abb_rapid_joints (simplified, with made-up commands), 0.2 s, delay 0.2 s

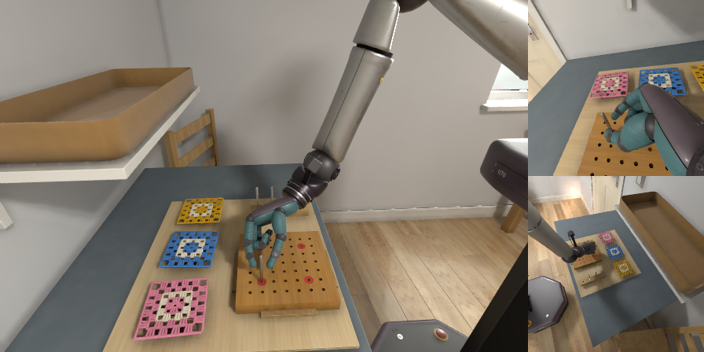R joints 28 64 9 100 109 45 -103, 586 -3 875, 12 75 -66, 99 -16 0, 8, tips 15 31 125, 16 63 126, 6 44 72, -10 41 64, -22 40 58. Torso joints 764. Base. Camera 591 362 1263, -3 -87 -49, -100 4 -1
MoveAbsJ [28.3,63.9,8.7,100.0,109.1,44.7,-102.8], v10, fine, tool0;
g_MoveTo 7.6;
Set_thumb [15.3,30.6,124.5];
Set_index [15.7,62.7,126.0];
Set_middle [6.3,43.7,72.0];
Set_ring [-9.9,40.9,64.0];
Set_little [-21.8,39.6,58.3];
Set_torso [763.7];
Set_base [0.0,0.0,0.0];

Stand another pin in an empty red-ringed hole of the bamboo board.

MoveAbsJ [35.3,55.2,6.0,105.8,105.8,47.0,-97.7], v300, fine, tool0;
g_MoveTo 7.8;
Set_thumb [15.5,30.5,124.6];
Set_index [15.5,63.5,125.9];
Set_middle [6.2,43.8,74.0];
Set_ring [-9.9,39.9,65.8];
Set_little [-20.8,39.6,59.2];
Set_base [0.0,-0.2,0.0];
